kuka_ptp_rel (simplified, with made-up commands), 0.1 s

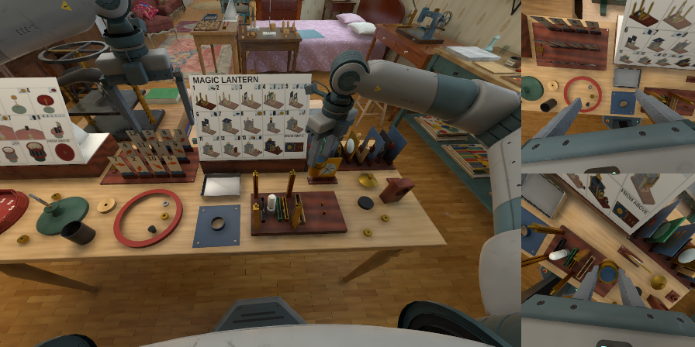R joints 88 46 -80 117 -88 98 44, 537 -220 184, 1 0 -100, 45 -89 0, 45. L joints 105 41 -85 103 -76 101 -107, 583 218 309, 0 0 -100, 18 -98 0, 128. Torso joints 694. Base. Camera 133 -6 608, 65 -5 -76, -8 -100 0

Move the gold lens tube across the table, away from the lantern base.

R: PTP_REL {A1 -0.83, A2 3.92, A3 0.01, A4 1.60, A5 -0.44, A6 -0.65, A7 -2.37}
R: GRIP(34.7)
